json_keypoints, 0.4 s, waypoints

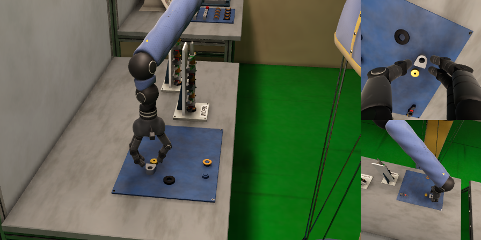R 791 -32 65, -1 0 -100, 99 16 -1, 42, tips 0 -33 177, 15 31 178, -15 30 179. Base. Camera 666 1321 1022, 1 -86 -51, -100 -1 0
{"arm": {"points": [792.1, -31.6, 185.3, 761.0, -36.9, 65.5, 821.7, -26.8, 65.1], "thumb": [0.0, -33.1, 176.9], "index": [15.2, 31.5, 177.9], "middle": [-15.2, 30.4, 178.5]}, "base": [0.0, 0.0, 0.000]}

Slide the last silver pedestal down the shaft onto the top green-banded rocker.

{"arm": {"points": [794.0, -33.5, 145.1, 763.9, -38.6, 25.0, 824.4, -28.5, 25.1], "thumb": [0.0, -33.4, 176.9], "index": [15.2, 31.4, 178.7], "middle": [-15.2, 30.5, 178.5]}, "base": [0.1, 0.1, 0.000]}
